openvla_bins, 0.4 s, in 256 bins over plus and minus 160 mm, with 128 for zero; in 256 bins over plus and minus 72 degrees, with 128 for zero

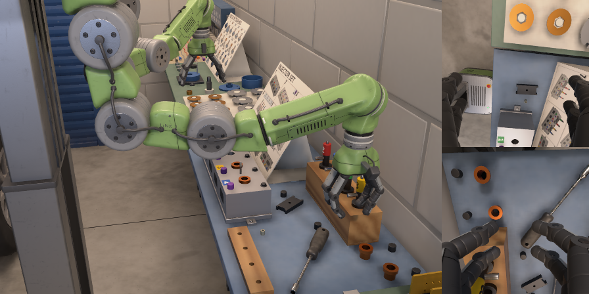R 284 131 1042, 1 91 41, -98 9 -16, 40, tips 19 -28 147, 18 28 147, -18 28 146, -18 -28 147. L -66 -240 1685, 2 91 41, 96 -12 24, 126, tips 18 74 147, 18 -74 147, -18 -74 147, -18 74 147. Base. Camera 682, -2 -91 -41

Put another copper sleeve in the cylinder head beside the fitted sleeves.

155 164 146 128 128 128 81 128 128 128 128 128 128 128 128 128 128 128 128 128 128 128 128 128 128 255 128 128 128 128 128 128 128 128 128 128 128 128 128 128 128
